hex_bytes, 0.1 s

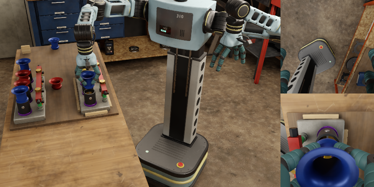R -223 686 1173, 0 100 0, -97 0 -25, 18, tips 19 -17 129, 19 17 129, -19 17 129, -19 -16 129. L 354 569 1119, 0 100 0, -87 0 -50, 112, tips 19 66 131, 19 -66 131, -19 -66 131, -19 66 131. Base. Camera 1702, 0 54 84, 100 -1 0

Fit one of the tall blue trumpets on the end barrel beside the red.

7F77FA825800800800F97800800800800800800800800800800800800800800800800800800000800800800800800800800800800800800800800800800
